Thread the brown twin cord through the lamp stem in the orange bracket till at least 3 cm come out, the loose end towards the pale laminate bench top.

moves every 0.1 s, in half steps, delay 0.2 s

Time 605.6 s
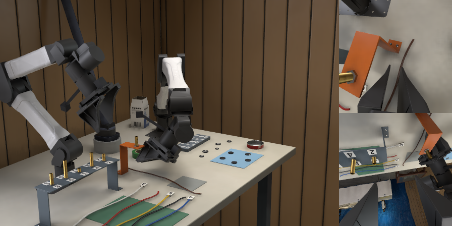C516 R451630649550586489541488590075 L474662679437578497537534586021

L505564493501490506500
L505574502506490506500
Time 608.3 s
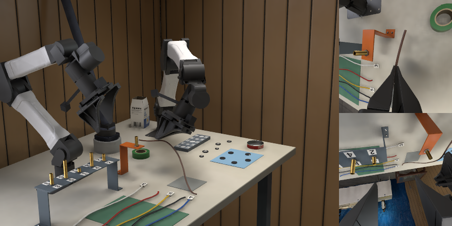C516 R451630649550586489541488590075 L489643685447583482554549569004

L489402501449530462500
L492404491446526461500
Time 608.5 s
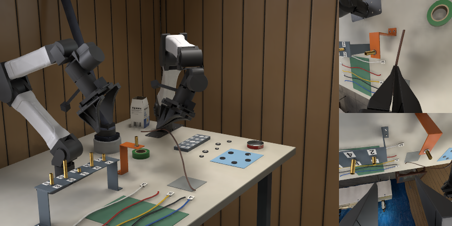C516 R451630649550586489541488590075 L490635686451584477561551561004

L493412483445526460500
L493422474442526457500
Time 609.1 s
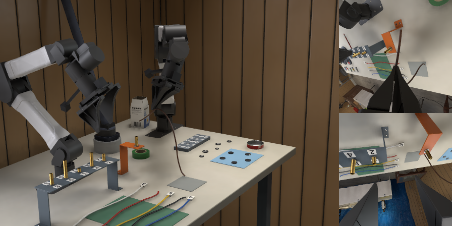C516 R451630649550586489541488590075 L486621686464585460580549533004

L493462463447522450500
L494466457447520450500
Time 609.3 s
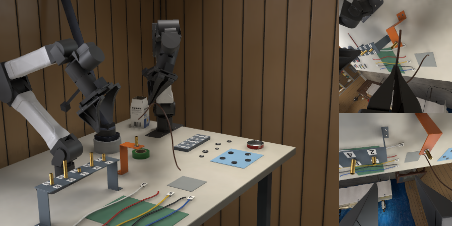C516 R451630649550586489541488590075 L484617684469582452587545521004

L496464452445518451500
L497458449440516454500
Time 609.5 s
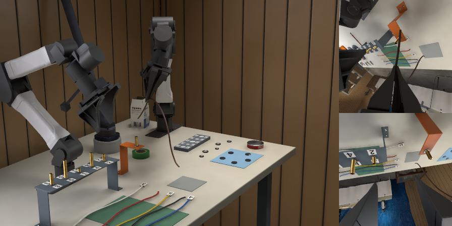C516 R451630649550586489541488590075 L482615683474580446591538512004

L500452452436514456500
L502448458432510460500
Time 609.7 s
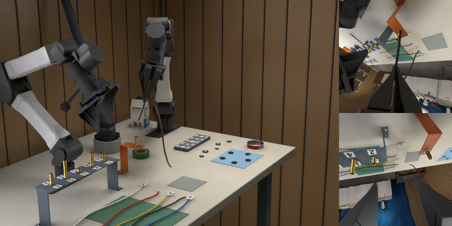C516 R451630649550586489541488590075 L481615681479577440595530505004

L503450469432508465500
L503456480434506468500
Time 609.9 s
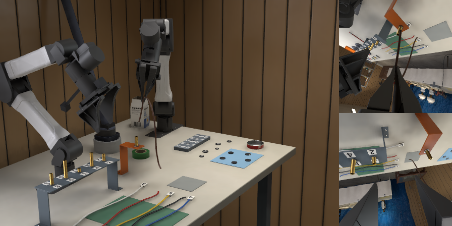C516 R451630649550586489541488590075 L480615678483572433598522498004

L502472495443504472500
L502486503455502477500
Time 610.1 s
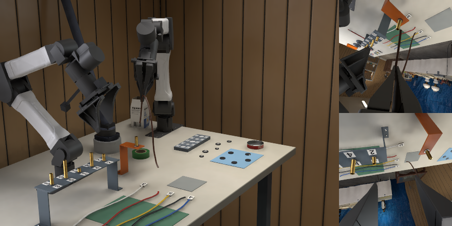C516 R451630649550586489541488590075 L479614677486565426599514493004

L500494504467502482500
L499496498
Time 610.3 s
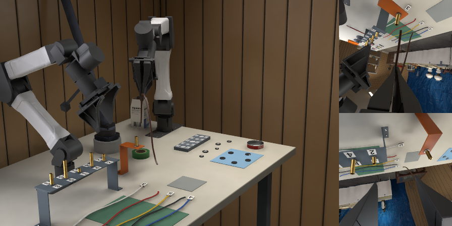C516 R451630649550586489541488590075 L479614678488558419599507490004

L496490481
L491486468
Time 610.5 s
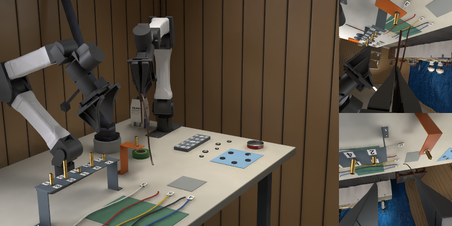C516 R451630649550586489541488590075 L479615679489553416599503489004

L489484465489500497500
L489490465
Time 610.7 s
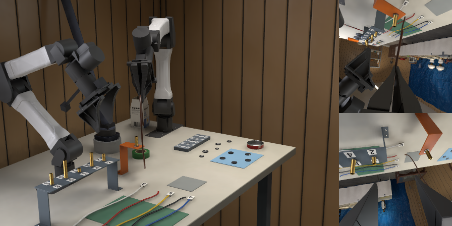C516 R451630649550586489541488590075 L479617679490551415599500489004

hold
hold
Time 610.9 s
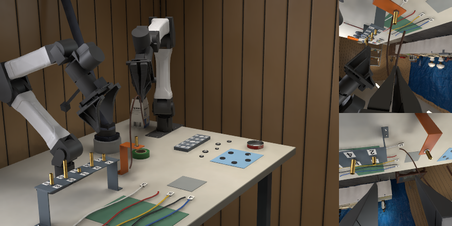C516 R451630649550586489541488590075 L478616678490549413599500489004

hold
hold
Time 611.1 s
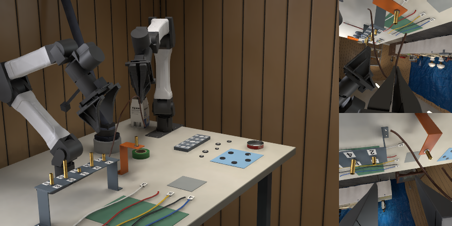C516 R451630649550586489541488590075 L478617677490550414599500489004

hold
hold
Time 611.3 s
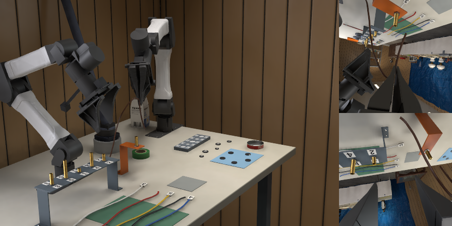C516 R451630649550586489541488590075 L478618677491550414599499489004

hold
hold
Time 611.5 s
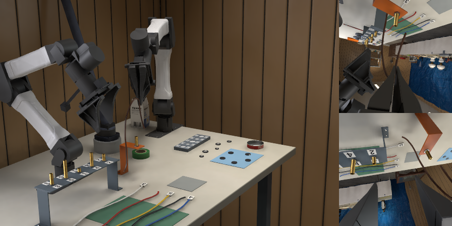C516 R451630649550586489541488590075 L477618677490550414599499489004

hold
hold
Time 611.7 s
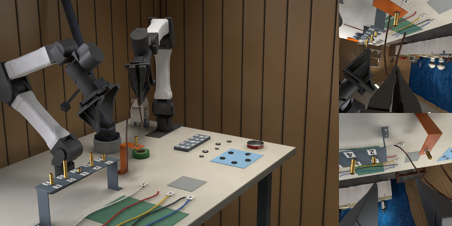C516 R451630649550586489541488590075 L477618677490550414599499489004

hold
hold
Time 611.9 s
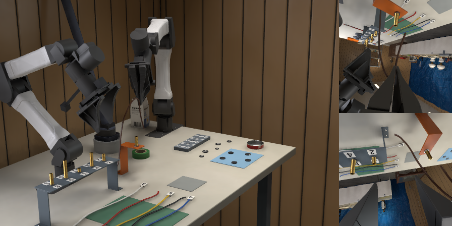C516 R451630649550586489541488590075 L477618677490550414599499489004

hold
hold
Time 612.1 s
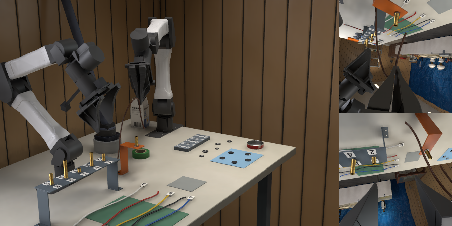C516 R451630649550586489541488590075 L477618677490550414599499489004

hold
hold
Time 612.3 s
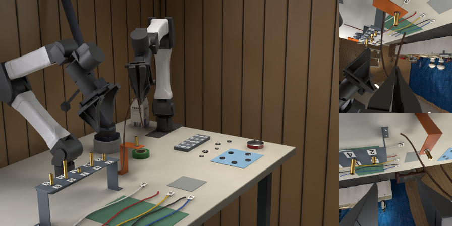C516 R451630649550586489541488590075 L477618677490550414599499489004

hold
hold
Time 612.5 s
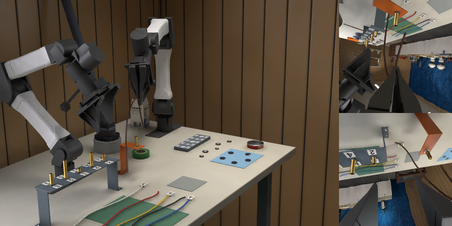C516 R451630649550586489541488590075 L477618677490550414599499489004

hold
hold
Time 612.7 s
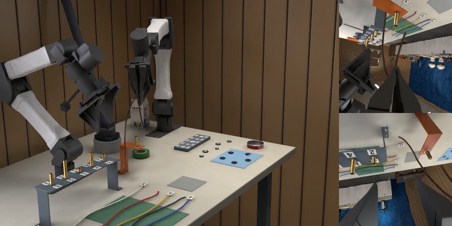C516 R451630649550586489541488590075 L477618677490550414599499489004

hold
hold
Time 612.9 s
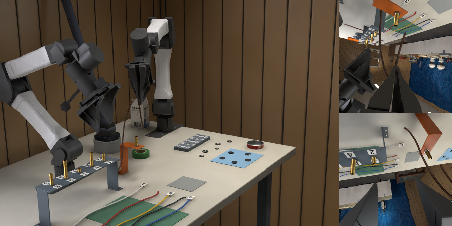C516 R451630649550586489541488590075 L477617677490550414599499489004

hold
hold
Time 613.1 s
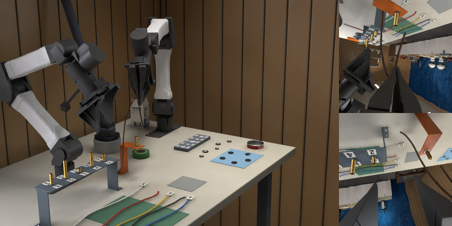C516 R451630649550586489541488590075 L477617677490550414599499489004

hold
hold
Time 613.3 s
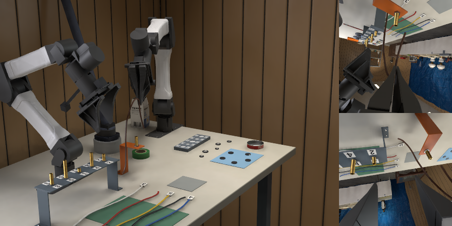C516 R451630649550586489541488590075 L477617677490550414599499489004

hold
hold
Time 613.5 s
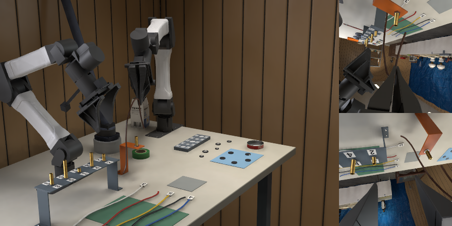C516 R451630649550586489541488590075 L477617677490550414599499489004

hold
hold
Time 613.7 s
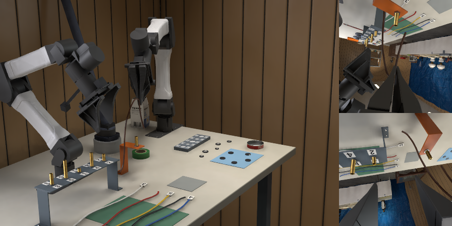C516 R451630649550586489541488590075 L477617677490550414599499489004

hold
hold
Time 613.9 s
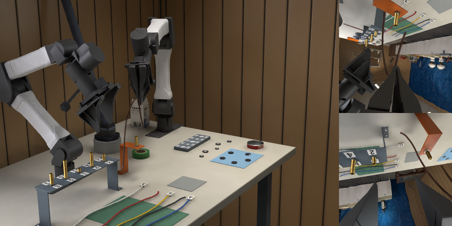C516 R451630649550586489541488590075 L477617677490550414599499489004

hold
hold
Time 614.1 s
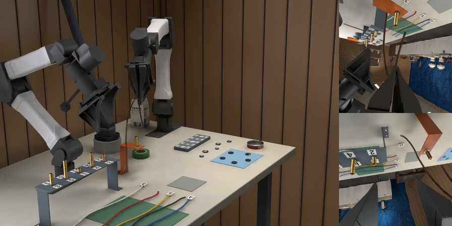C516 R451630649550586489541488590075 L477617677490550414599499489004

hold
hold
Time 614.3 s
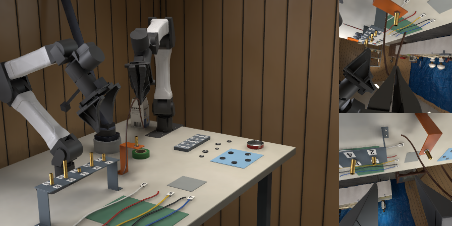C516 R451630649550586489541488590075 L477617677491550414599499489004

hold
hold
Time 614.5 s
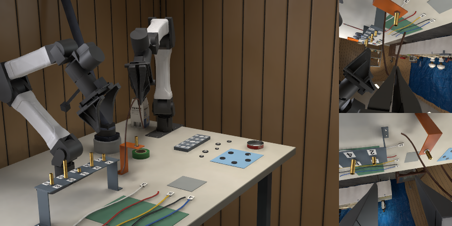C516 R451630649550586489541488590075 L477617677491550414599499489004

hold
hold
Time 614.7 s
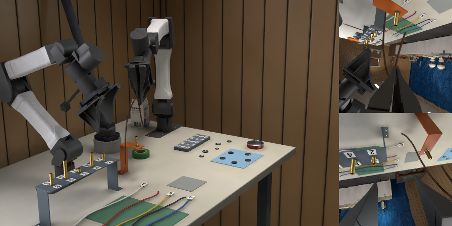C516 R451630649550586489541488590075 L477617677491550414599499489004

hold
hold
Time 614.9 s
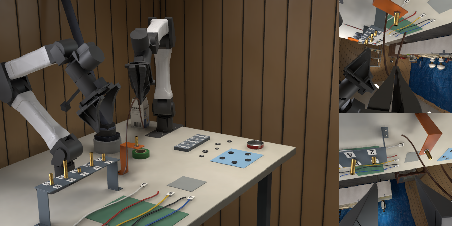C516 R451630649550586489541488590075 L477617677491550414599499489004

hold
hold
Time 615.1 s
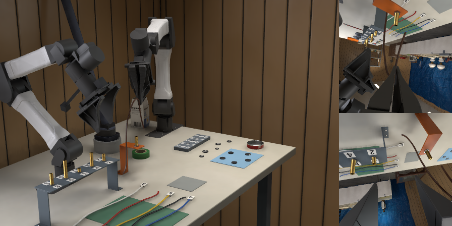C516 R451630649550586489541488590075 L477617677491550414599499489004

hold
hold
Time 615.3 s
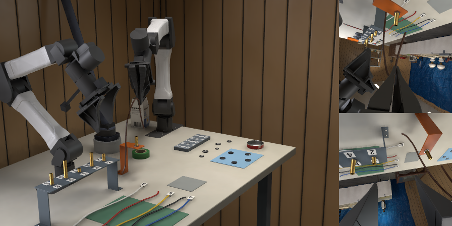C516 R451630649550586489541488590075 L477617677491550414599499489004

hold
hold
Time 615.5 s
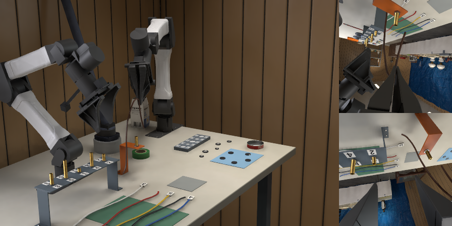C516 R451630649550586489541488590075 L477617677491550414599499489004

hold
hold
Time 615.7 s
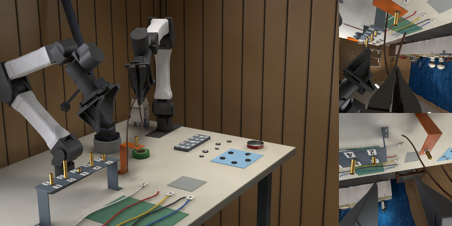C516 R451630649550586489541488590075 L477617677491550414599499489004

hold
hold
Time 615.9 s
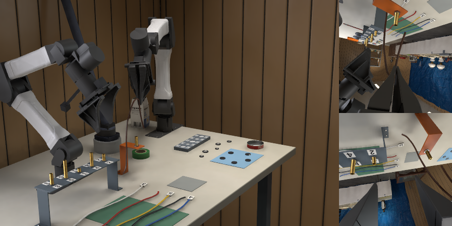C516 R451630649550586489541488590075 L477617677491550414599499489004

hold
hold
